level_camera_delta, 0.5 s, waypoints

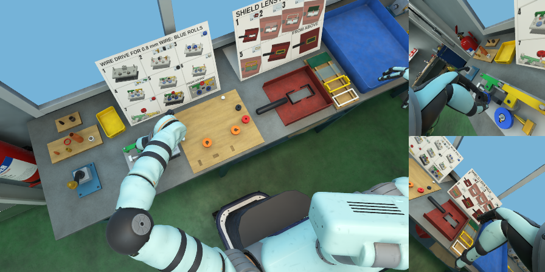R 543 619 333, 0 100 0, -42 0 91, 81, tips 13 -10 103, 18 89 104, 3 89 105. L -190 819 220, 1 100 1, 99 -1 15, 9, tips 14 -24 104, 14 -55 105, 5 -37 53. Base. Camera 966, 0 95 31, 100 0 0

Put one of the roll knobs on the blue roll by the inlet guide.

R500500500500500500500 L466530474499478501491t502484495i501515495m500500500 B500500500
